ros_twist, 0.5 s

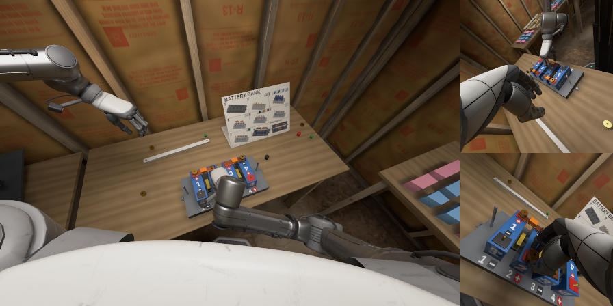R 380 84 130, 0 0 -100, 90 43 0, 29, tips 15 28 133, 26 73 135, 7 73 135, -11 44 67. L 485 402 333, 0 -1 -100, -3 100 -1, 28, tips 15 -29 134, 26 -73 136, 7 -72 135, -11 -43 71. Base. Head 5 55. Camera 126 10 761, 57 5 -82, 9 -100 0

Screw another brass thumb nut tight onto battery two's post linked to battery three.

right_twist: {linear: {x: -0.001, y: -0.002, z: 0.021}, angular: {x: 0.01, y: 0.01, z: 1.57}}
right_gripper: {position: 0.028}
right_thumb: {thumb_x: -0.001, thumb_y: 0.003, thumb_z: 0.002}
right_index: {index_x: 0.000, index_y: 0.000, index_z: 0.000}
right_middle: {middle_x: 0.000, middle_y: 0.000, middle_z: 0.000}
right_ring: {ring_x: 0.000, ring_y: -0.002, ring_z: 0.005}
left_twist: {linear: {x: 0.000, y: -0.001, z: 0.000}, angular: {x: 0.00, y: 0.00, z: 0.00}}
left_gripper: {position: 0.028}
left_thumb: {thumb_x: 0.000, thumb_y: 0.000, thumb_z: 0.000}
left_index: {index_x: 0.000, index_y: 0.000, index_z: 0.000}
left_middle: {middle_x: 0.000, middle_y: 0.000, middle_z: 0.000}
left_ring: {ring_x: 0.000, ring_y: 0.000, ring_z: 0.000}
cmd_vel: {linear: {x: 0.000, y: 0.000}, angular: {z: 0.000}}
head: {pan: 0.00, tilt: 0.00}
